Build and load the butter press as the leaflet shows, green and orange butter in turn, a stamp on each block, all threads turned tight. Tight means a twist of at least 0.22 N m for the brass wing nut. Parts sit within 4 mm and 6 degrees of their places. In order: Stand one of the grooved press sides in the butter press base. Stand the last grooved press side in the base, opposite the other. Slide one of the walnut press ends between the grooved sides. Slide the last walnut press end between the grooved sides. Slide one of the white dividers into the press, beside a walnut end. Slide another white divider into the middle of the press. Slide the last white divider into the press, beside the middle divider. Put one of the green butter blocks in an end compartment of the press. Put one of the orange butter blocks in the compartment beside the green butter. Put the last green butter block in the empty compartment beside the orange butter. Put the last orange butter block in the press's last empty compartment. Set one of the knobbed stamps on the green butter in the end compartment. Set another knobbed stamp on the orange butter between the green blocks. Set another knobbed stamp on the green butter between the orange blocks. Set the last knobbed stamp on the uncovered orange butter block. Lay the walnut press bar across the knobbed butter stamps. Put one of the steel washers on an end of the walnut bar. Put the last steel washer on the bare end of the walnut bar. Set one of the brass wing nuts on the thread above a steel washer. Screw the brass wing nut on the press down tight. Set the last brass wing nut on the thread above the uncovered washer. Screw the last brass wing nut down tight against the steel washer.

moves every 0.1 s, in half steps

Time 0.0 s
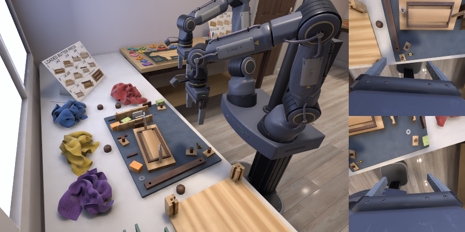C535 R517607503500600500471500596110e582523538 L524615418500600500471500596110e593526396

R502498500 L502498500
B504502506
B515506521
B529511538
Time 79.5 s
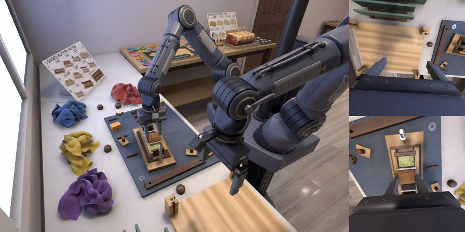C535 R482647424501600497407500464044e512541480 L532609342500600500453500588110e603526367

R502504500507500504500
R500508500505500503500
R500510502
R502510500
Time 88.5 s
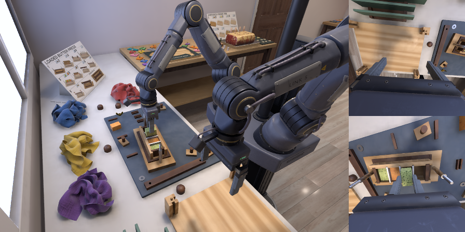C535 R478647433501600495464505593029e518535478 L532609342500600500453500588110e603526367

R501506502
R500502502501500502500
R500504500505500503500
R502506499507500504500
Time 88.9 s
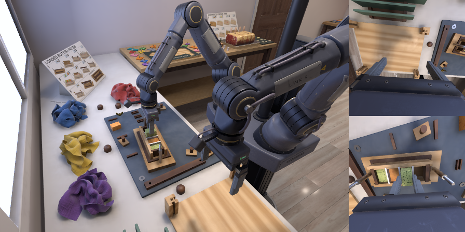C535 R478648433500600497464502593029e518536477 L532609342500600500453500588110e603526367

R502506499505500503500
R502508500
R501510502
R501510502
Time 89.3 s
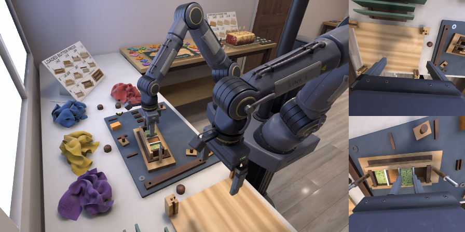C535 R478650433499600499464500593029e518537474 L532609342500600500453500588110e603526367

R501510502
R502510500
R502506500
hold
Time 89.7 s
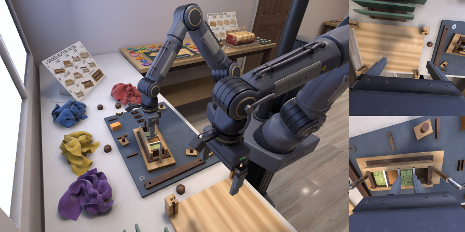C535 R478652433499600499464500593029e517537473 L532609342500600500453500588110e603526367

hold
R501500502500500500511
hold
hold
R500498500
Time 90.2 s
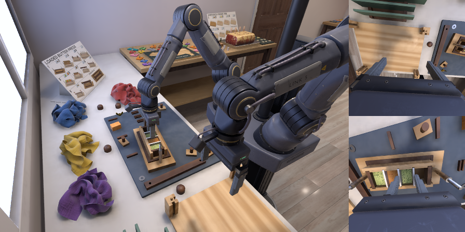C535 R478652433499600499464500593040e517538473 L532609342500600500453500588110e603526367

R500494500
R495482505
R485472513500496500510
R458476529500492498500
